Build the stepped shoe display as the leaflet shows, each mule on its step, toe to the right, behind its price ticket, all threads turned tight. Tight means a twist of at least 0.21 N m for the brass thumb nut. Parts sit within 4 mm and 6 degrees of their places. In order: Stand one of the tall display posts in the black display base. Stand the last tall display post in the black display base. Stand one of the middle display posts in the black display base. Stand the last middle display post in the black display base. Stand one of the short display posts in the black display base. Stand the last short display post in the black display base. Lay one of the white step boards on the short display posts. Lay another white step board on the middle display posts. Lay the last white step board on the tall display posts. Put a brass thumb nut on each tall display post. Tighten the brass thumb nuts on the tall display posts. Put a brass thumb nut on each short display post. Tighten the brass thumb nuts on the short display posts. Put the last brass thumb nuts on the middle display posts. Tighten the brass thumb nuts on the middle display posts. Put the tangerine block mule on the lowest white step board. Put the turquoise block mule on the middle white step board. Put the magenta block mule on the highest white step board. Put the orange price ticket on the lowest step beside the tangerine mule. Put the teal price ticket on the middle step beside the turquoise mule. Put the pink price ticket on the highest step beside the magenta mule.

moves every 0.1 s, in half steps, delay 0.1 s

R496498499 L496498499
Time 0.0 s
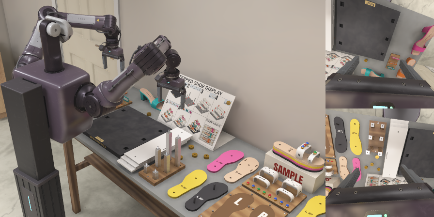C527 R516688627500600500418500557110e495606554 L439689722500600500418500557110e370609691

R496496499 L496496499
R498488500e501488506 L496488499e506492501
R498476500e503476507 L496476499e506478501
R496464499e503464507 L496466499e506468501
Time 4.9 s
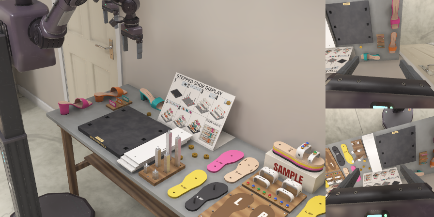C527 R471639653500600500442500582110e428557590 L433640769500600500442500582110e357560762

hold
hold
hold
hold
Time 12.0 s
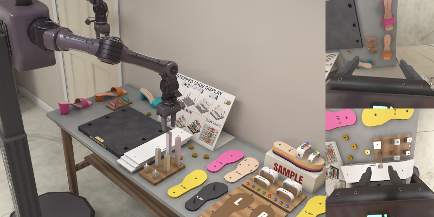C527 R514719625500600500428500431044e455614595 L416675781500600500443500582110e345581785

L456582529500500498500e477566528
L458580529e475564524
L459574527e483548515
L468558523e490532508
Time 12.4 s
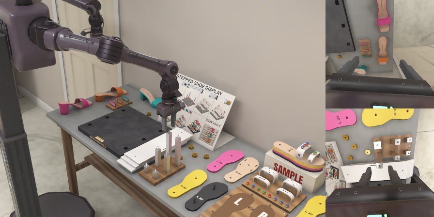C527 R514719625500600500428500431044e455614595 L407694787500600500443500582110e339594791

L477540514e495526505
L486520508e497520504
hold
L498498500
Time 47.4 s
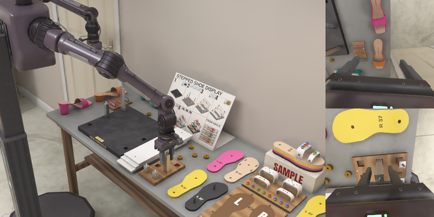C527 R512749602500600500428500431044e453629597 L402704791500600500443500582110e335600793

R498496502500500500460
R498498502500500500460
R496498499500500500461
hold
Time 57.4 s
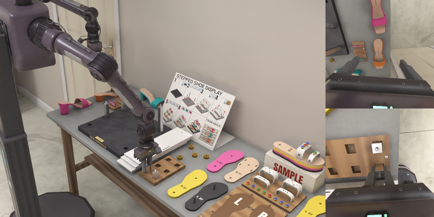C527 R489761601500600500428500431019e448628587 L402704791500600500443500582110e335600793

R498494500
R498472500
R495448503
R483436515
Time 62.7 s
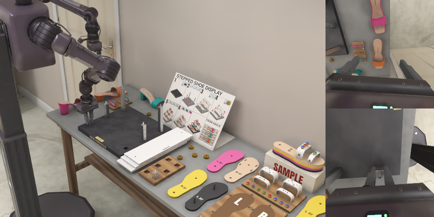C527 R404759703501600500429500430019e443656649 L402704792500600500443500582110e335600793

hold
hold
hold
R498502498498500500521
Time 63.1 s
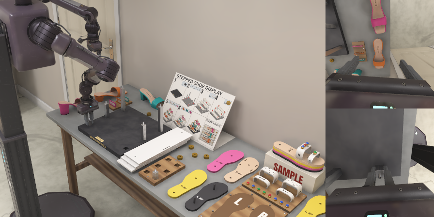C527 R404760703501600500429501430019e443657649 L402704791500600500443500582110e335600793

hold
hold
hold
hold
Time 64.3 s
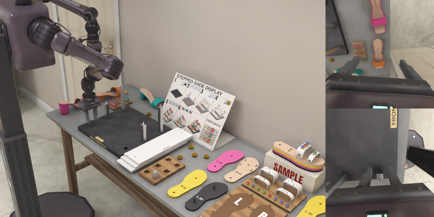C527 R410752696501600500429501430040e449651641 L402704791500600500443500582110e335600793

R566498414
R568498415
R568498415e511456417
R568498417
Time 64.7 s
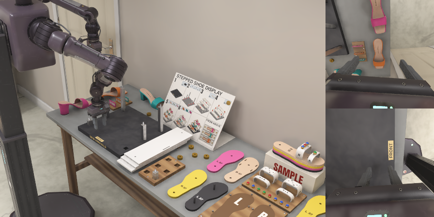C527 R425751678501600500429501430044e454643620 L402704791500600500443500582110e335600793

R568498417
R568496415
R566496414
R566498414
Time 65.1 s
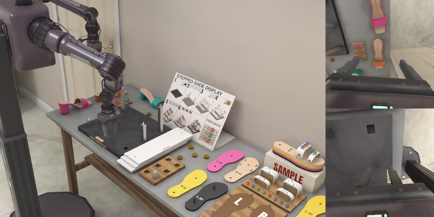C527 R441751660501600500429500430044e454634602 L402704791500600500443500582110e335600793

R568498417
R568498417e483468456
R568496417
R568496417
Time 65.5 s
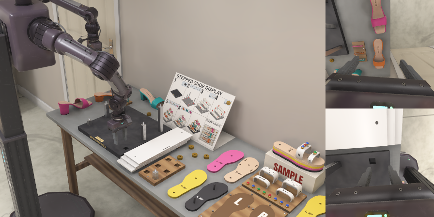C527 R456750641501600500429501430044e449627589 L402703791500600500443500582110e335600793

R567496419
R566498416
R566498416
R566496416500500500500
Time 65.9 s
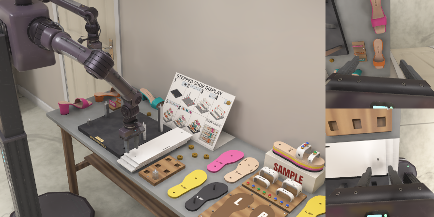C527 R472750623501600500429500430044e445623581 L402704791500600500443500582110e335600793

R566496416
R565496418
R565496420e512506514
R562496424e515508521
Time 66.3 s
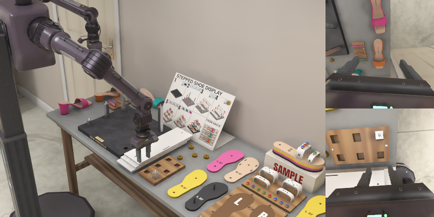C527 R487750604500600500429500430044e444622580 L402704791500600500443500582110e335600793

R551494440e513510521
R532496455e511510518
R514498476
hold
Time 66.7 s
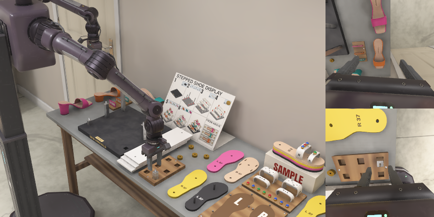C527 R499749591500600500429500429044e447624583 L402704791500600500443500582110e335600793

hold
hold
hold
R498498502
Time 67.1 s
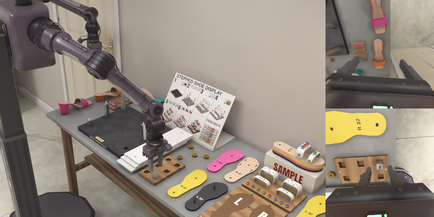C527 R499749590501600500429500430044e447624584 L402704791500600500443500582110e335600793

R497498504
hold
hold
hold
R496522499500502500500
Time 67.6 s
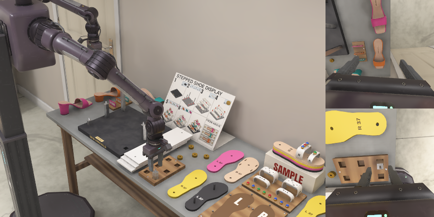C527 R499749590501600500429500430044e447624584 L402704791500600500443500582110e335600793

R496544499500504500500
R494550501
R496542501500502500500
R496524499500502500500
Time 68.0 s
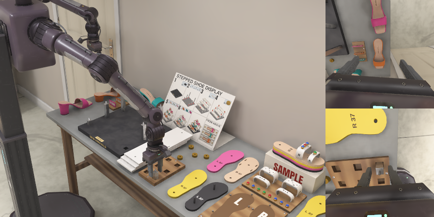C527 R499758590500600500428500431044e448630588 L402704791500600500443500582110e335600793

hold
hold
R498496500500500500460
R498498502500500500460
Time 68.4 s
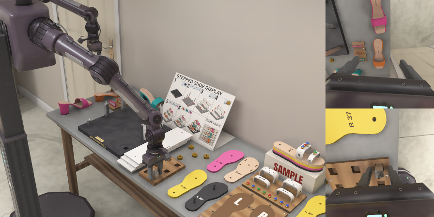C527 R499760590500600500427500432044e449632590 L402704791500600500443500582110e335600793

R498498502500500500460
hold
hold
R496498499500500500470
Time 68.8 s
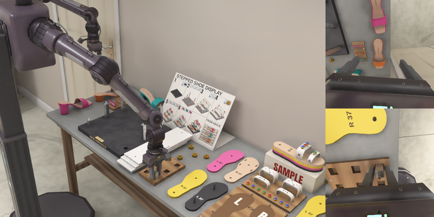C527 R499761590500600500427500432023e449633590 L402704791500600500443500582110e335600793

hold
hold
R498494502
R498474500
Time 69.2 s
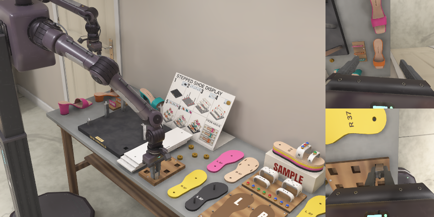C527 R499761590500600500427500431019e449633590 L402704791500600500443500582110e335600793

R498452502
R487440514502500498500
R476440530
R463458550506500501500
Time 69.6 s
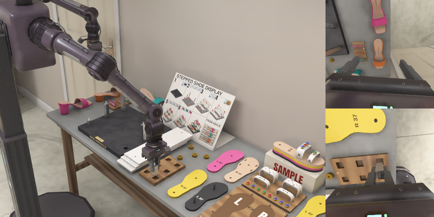C527 R498751592501600501427501432019e447626585 L402704791500600500443500582110e335600793

R451478569508500501500
R445488580510498500500
R443492583510498500500
R441492583510500500500
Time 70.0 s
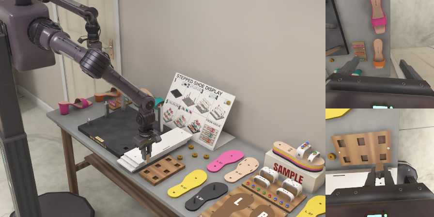C527 R487746607500600507428505431019e443621578 L402704791500600500443500582110e335600793

R439492583510500500500
R439492583510498500500e504496503
R441490583510498500500
R442490585510500500500
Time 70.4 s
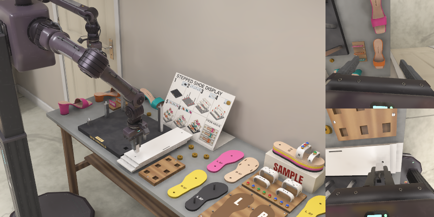C527 R474745625500599514428510431019e442620576 L402704791500600500443500582110e335600793

R441494581510500500500
R447510570510498500500
R457528557508498499500
R474538534
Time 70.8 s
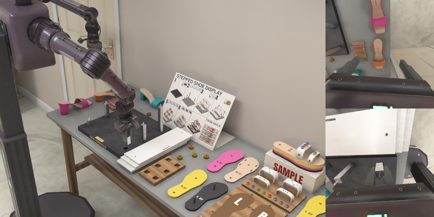C527 R462746642500598521429515432019e443621578 L402704791500600500443500582110e335600793

R490538512
R496524501
hold
R498498500
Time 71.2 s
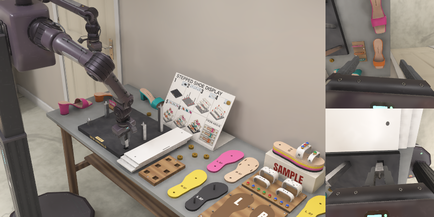C527 R460752645500597522429516432019e446626583 L402704791500600500443500582110e335600793

hold
hold
hold
R500498500
R500498498
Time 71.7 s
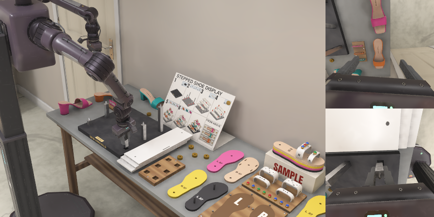C527 R460752645500597522429516432019e446626583 L402704791500600500443500582110e335600793

hold
hold
hold
R496506501
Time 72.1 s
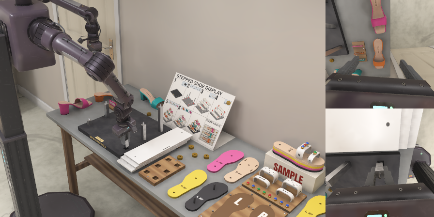C527 R461752645500597522429516432019e446626583 L402704791500600500443500582110e335600793

R496514501
R496514499
hold
R497502495
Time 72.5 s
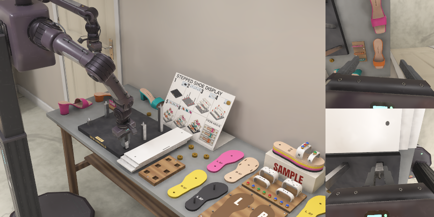C527 R460755645500597522429516432019e446628584 L402704791500600500443500582110e335600793

R497502493498500500500
R498506498490500500500
R497508504477500502500e526512545
R497512506471500501500
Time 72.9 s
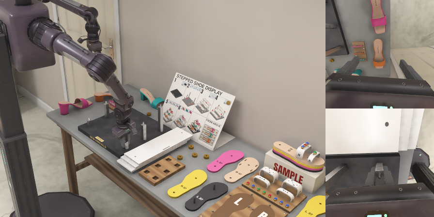C527 R460756645500599517429512431019e447628586 L402703791500600500443500582110e335600793

R497516506472500499500
R497516504482500499500
R498514502
R498508500498502500500
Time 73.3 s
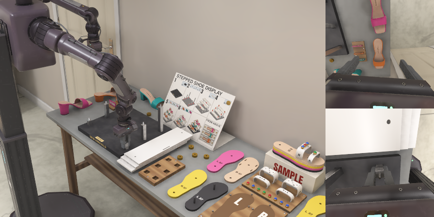C527 R460760646500600500429500430019e452632597 L402704791500600500443500582110e335600793

hold
hold
hold
R498500500500500500521
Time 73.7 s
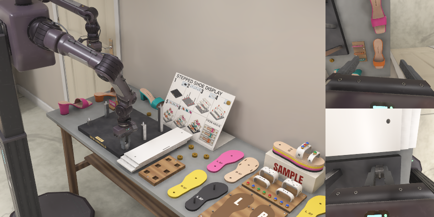C527 R460760646500600500428500430019e452633598 L402704791500600500443500582110e335600793

hold
hold
hold
hold
hold
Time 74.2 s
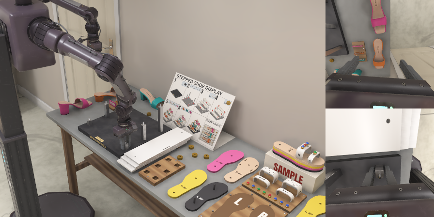C527 R460760646500600500428500430035e452633598 L402704791500600500443500582110e335600793

R498488500
R498470500
R498450500
R498436500
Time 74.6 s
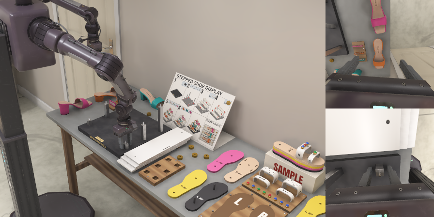C527 R460758646500600500428500430040e452632597 L402704791500600500443500582110e335600793

R498438500
R500452500
R500470500
R498488500
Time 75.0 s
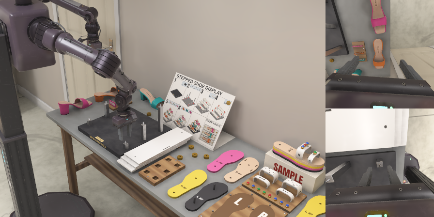C527 R460745646500600500428500430040e451626591 L402704791500600500443500582110e335600793

hold
hold
hold
hold
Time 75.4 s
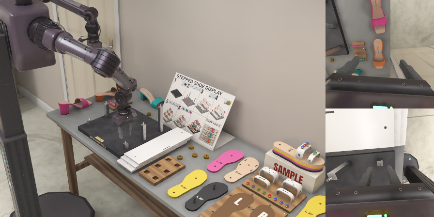C527 R460744646500600500428500430040e451625590 L402704791500600500443500582110e335600793

hold
R496500497
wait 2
R498498500
hold
B500497502
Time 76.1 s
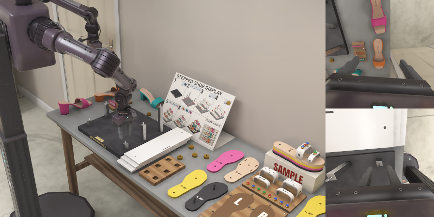C527 R460744646500600500428500430040e451625590 L402704791500600500443500582110e335600793

B500491506
B500485511
B499479515
B499472519
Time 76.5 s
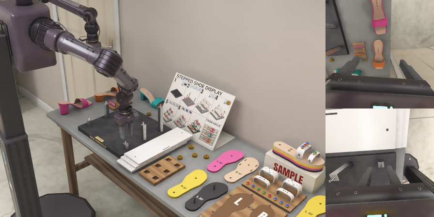C527 R463744646500600499430500429040e454625589 L401704789500600500441500581110e335600790

B499466523
B500462527
B500457530
B500453533
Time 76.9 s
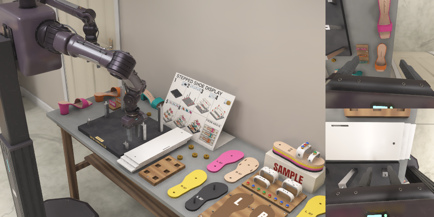C527 R472744642500600500435500424040e467625585 L400703780500600500435500576110e334600778

B500449536
B500445538
B500442540
B500440542
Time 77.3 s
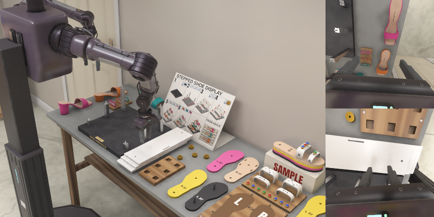C527 R488744638500600500444500417040e488625582 L401704768500600500427500568110e335600758

B500439543
B500438543
B501437544
B501437544
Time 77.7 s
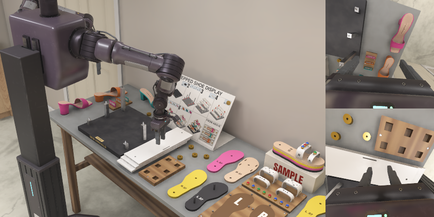C527 R506744636500600500456500410040e513625580 L403704752500600500419500558110e339600735

B500437544
B500439542
B500441541
B500444539
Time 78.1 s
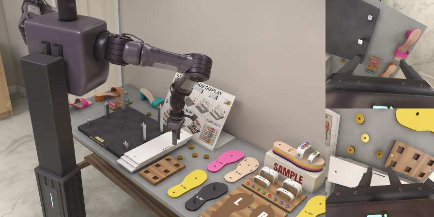C527 R525744636500600500468500405040e540625582 L407704738500600500412500547110e346600712

B500447537
B500451534
B500455532
B500460529
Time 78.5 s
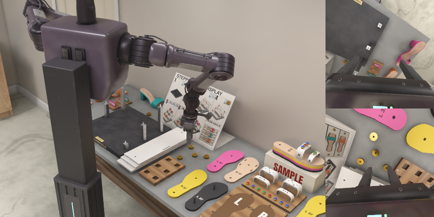C527 R541744638500600500479500402040e562625586 L412703726500600500407500537110e354600693

B500465525
B499470521
B499475517
B499481513
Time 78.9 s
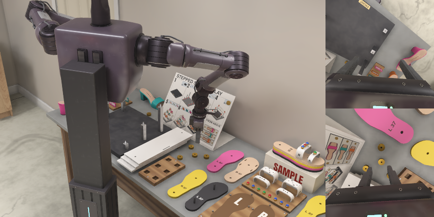C527 R551744641500600500487500401040e576625591 L416704719500600500404500530110e361600681

B500488508
B500494504
hold
hold
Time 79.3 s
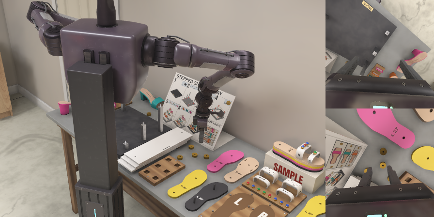C527 R554744641500600500489500401040e582625592 L417703717500600500404500527110e364600676

hold
hold
hold
hold
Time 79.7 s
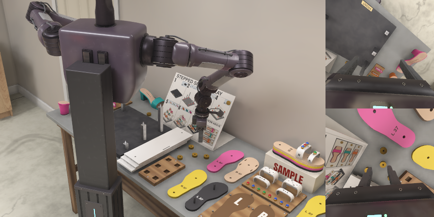C527 R553744642500600500489500401040e582625592 L417704717500600500404500527110e364600676

hold
hold
R498498500500498500540 L499500496500502500500
R493500503500490500540 L507506483500510500500
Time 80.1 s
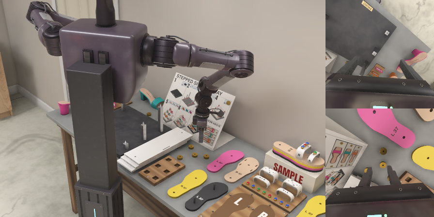C527 R554744642500600500489500401040e582625592 L417704717500600500404500528110e364600676

R491500506500480500540 L518514469500518498500
R490500510500472502540 L526520456502526498500
R487502514500468502540 L531524449502534498500
R485502514500464502540 L534526443502536498500
